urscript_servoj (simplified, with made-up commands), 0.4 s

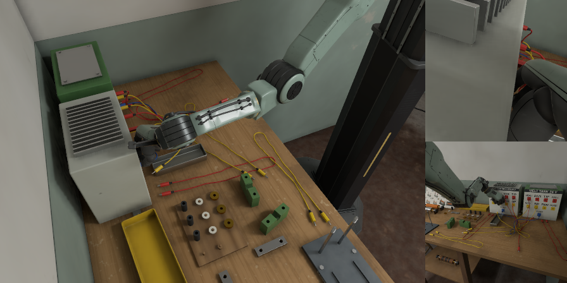R joints -28 43 55 -42 -90 111, 776 199 99, 36 6 -93, 19 -98 1, 0, tips 20 48 126, 27 61 128, 8 56 71, -14 52 64. Torso joints 690. Base. Camera 646 813 827, -10 -66 -74, -99 15 -1
servoj([-0.4851, 0.7501, 0.9637, -0.7264, -1.5758, 1.9313])
rq_move(255)
set_thumb([0.020, 0.048, 0.126])
set_index([0.027, 0.061, 0.128])
set_middle([0.008, 0.056, 0.071])
set_ring([-0.014, 0.052, 0.064])
set_torso([0.690])
set_base([0.000, 0.000, 0.0000])

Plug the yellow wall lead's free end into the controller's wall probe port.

servoj([-0.4909, 0.7004, 1.0310, -0.7502, -1.5291, 1.9764])
set_thumb([0.022, 0.048, 0.126])
set_index([0.027, 0.063, 0.129])
set_middle([0.009, 0.053, 0.080])
set_ring([-0.014, 0.050, 0.071])
set_base([0.000, 0.000, -0.0002])
